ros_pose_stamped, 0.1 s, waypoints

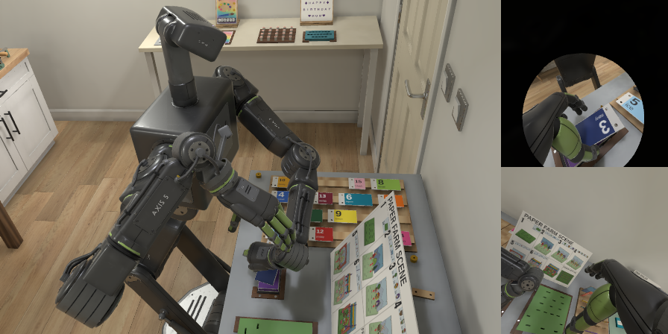R 302 -308 420, 0 0 -100, 100 0 0, 96, tips 15 -12 123, 21 106 124, 4 106 125, -13 107 122, -28 104 102. L 239 -88 61, 4 43 -90, 100 -9 0, 68, tips 15 -5 124, 24 -88 125, 6 -88 125, -10 -40 66, -21 -39 59. Base. Camera 506 -874 1069, -27 73 -63, 95 30 -7
right_pose: {position: {x: 0.3019, y: -0.3083, z: 0.4197}, orientation: {x: -0.707, y: -0.707, z: 0.000, w: 0.001}}
right_gripper: {position: 0.0960}
right_thumb: {thumb_x: 0.0150, thumb_y: -0.0120, thumb_z: 0.1231}
right_index: {index_x: 0.0211, index_y: 0.1056, index_z: 0.1242}
right_middle: {middle_x: 0.0040, middle_y: 0.1063, middle_z: 0.1253}
right_ring: {ring_x: -0.0125, ring_y: 0.1067, ring_z: 0.1216}
right_little: {little_x: -0.0281, little_y: 0.1044, little_z: 0.1022}
left_pose: {position: {x: 0.2390, y: -0.0881, z: 0.0606}, orientation: {x: -0.720, y: -0.658, z: -0.164, w: 0.149}}
left_gripper: {position: 0.0675}
left_thumb: {thumb_x: 0.0151, thumb_y: -0.0054, thumb_z: 0.1239}
left_index: {index_x: 0.0236, index_y: -0.0878, index_z: 0.1250}
left_middle: {middle_x: 0.0063, middle_y: -0.0880, middle_z: 0.1253}
left_ring: {ring_x: -0.0099, ring_y: -0.0401, ring_z: 0.0659}
left_little: {little_x: -0.0211, little_y: -0.0393, little_z: 0.0592}
base: {forward: 0.0000, left: 0.0000, turn_left: 0.000}

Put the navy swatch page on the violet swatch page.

right_pose: {position: {x: 0.3019, y: -0.3085, z: 0.4197}, orientation: {x: -0.707, y: -0.707, z: 0.000, w: 0.000}}
left_pose: {position: {x: 0.2406, y: -0.0832, z: 0.0491}, orientation: {x: -0.718, y: -0.662, z: -0.160, w: 0.144}}
left_gripper: {position: 0.0674}
left_thumb: {thumb_x: 0.0152, thumb_y: -0.0053, thumb_z: 0.1239}
left_index: {index_x: 0.0236, index_y: -0.0880, index_z: 0.1250}
left_middle: {middle_x: 0.0062, middle_y: -0.0882, middle_z: 0.1253}
left_little: {little_x: -0.0209, little_y: -0.0393, little_z: 0.0591}
base: {forward: -0.0003, left: -0.0003, turn_left: 0.000}
